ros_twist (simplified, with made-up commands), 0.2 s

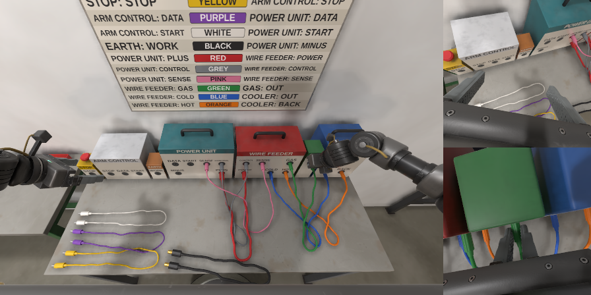R 573 -386 134, 38 0 -92, 1 -100 1, 14. L 437 416 317, 51 -27 -82, -48 -88 0, 110. Base. Head 0 51. Camera 122 0 820, 63 0 -78, 0 -100 0

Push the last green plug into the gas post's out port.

right_twist: {linear: {x: -0.023, y: 0.001, z: 0.000}, angular: {x: 0.00, y: 0.00, z: 0.00}}
right_gripper: {position: 0.000}
left_twist: {linear: {x: 0.000, y: 0.000, z: 0.000}, angular: {x: 0.00, y: 0.00, z: 0.00}}
left_gripper: {position: 0.110}
cmd_vel: {linear: {x: 0.000, y: 0.000}, angular: {z: 0.00}}
head: {pan: 0.00, tilt: 0.00}
